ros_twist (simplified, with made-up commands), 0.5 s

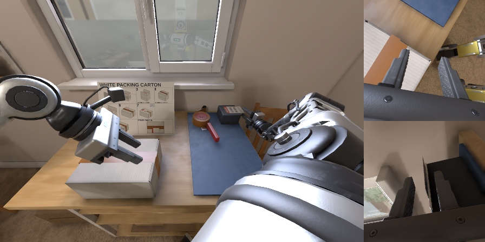R 317 -765 85, 90 -44 0, 0 0 -100, 30. L 337 -103 245, -20 -49 -85, -93 38 0, 44. Base. Head -42 38. Camera 104 -58 505, 59 -53 -62, -67 -74 0

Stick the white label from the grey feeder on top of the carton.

right_twist: {linear: {x: 0.009, y: -0.009, z: -0.001}, angular: {x: 0.00, y: -0.01, z: 0.00}}
right_gripper: {position: 0.000}
left_twist: {linear: {x: 0.000, y: 0.000, z: 0.000}, angular: {x: 0.00, y: 0.00, z: 0.00}}
left_gripper: {position: 0.044}
cmd_vel: {linear: {x: 0.000, y: 0.000}, angular: {z: 0.000}}
head: {pan: 0.00, tilt: 0.00}
